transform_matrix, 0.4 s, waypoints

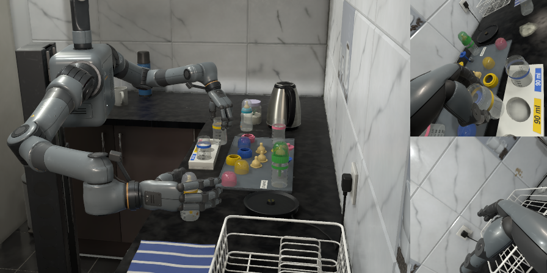R 434 -700 265, 75 66 1, 66 -75 0, 96, tips 17 -13 122, 29 106 123, 6 107 125, -18 107 121. L 528 144 133, 1 0 -100, -58 81 0, 48, tips 16 -13 124, 26 -78 125, 6 -77 125, -13 -42 57. Base. Camera 427 -1777 727, 2 95 -32, 100 -3 -1
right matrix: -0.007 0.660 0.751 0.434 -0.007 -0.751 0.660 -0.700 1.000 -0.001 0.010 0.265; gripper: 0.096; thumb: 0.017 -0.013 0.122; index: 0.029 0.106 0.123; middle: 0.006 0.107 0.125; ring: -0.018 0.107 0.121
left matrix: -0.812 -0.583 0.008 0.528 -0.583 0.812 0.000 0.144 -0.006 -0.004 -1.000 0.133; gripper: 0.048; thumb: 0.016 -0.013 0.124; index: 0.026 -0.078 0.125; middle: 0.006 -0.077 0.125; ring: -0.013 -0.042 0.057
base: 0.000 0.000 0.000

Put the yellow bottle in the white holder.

right matrix: -0.006 0.660 0.752 0.434 -0.007 -0.752 0.660 -0.700 1.000 -0.001 0.009 0.265; index: 0.029 0.106 0.124
left matrix: -0.875 -0.484 -0.007 0.479 -0.484 0.875 -0.002 0.137 0.007 0.002 -1.000 0.121; gripper: 0.033; thumb: 0.018 -0.032 0.121; index: 0.025 -0.067 0.124; middle: 0.006 -0.068 0.122; ring: -0.013 -0.041 0.058
